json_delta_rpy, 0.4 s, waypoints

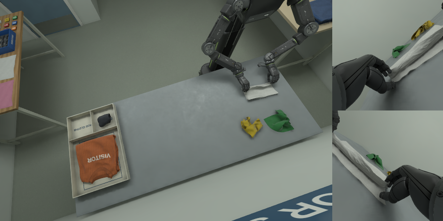R 520 -157 23, 56 8 -82, 82 11 57, 23, tips 13 22 105, 18 57 106, 3 56 105, -11 57 103, -24 57 92. L 520 70 24, 56 -5 -82, -82 6 -57, 23, tips 13 -21 104, 19 -57 105, 3 -57 105, -11 -58 103, -24 -58 93. Base. Camera 945 -894 1187, -35 3 -93, 28 96 -7

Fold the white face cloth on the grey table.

{"right": {"position": {"x": -0.9, "y": 0.4, "z": 1.8}, "rotation": {"roll": -0.3, "pitch": 1.3, "yaw": -0.1}, "grip": 0.33, "thumb": {"thumb_x": 0.0, "thumb_y": -2.7, "thumb_z": 0.0}, "index": {"index_x": -0.5, "index_y": 2.4, "index_z": -0.5}, "middle": {"middle_x": -0.1, "middle_y": 2.6, "middle_z": 0.1}, "ring": {"ring_x": 0.5, "ring_y": 2.1, "ring_z": -1.2}, "little": {"little_x": 0.6, "little_y": 3.9, "little_z": -0.7}}, "left": {"position": {"x": -0.7, "y": 0.4, "z": 1.8}, "rotation": {"roll": 0.1, "pitch": 1.3, "yaw": 0.0}, "grip": 0.33, "thumb": {"thumb_x": 0.2, "thumb_y": 1.5, "thumb_z": 0.3}, "index": {"index_x": -0.6, "index_y": -2.2, "index_z": -0.2}, "middle": {"middle_x": 0.1, "middle_y": -2.0, "middle_z": -0.3}, "ring": {"ring_x": 0.7, "ring_y": -1.4, "ring_z": -1.3}, "little": {"little_x": 0.7, "little_y": -3.1, "little_z": -0.6}}}
